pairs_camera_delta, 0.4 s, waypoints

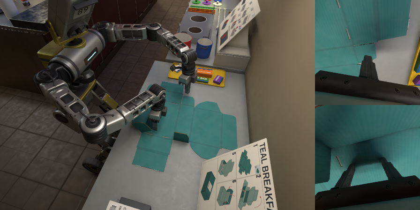R 0 87 914, 1 67 74, 26 -72 64, 70. L 166 -77 993, 8 72 68, 61 -58 54, 0. Base. Camera 753, 0 -67 -74

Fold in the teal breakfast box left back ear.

R: position x=+0 y=+13 z=+14 rotation rx=+0.1 ry=-0.2 rz=+0.2 | L: position x=+20 y=-11 z=+30 rotation rx=+0.6 ry=-11.2 rz=-13.8 grip=+1 | base forward=+0 left=+0 turn_left=+0.0
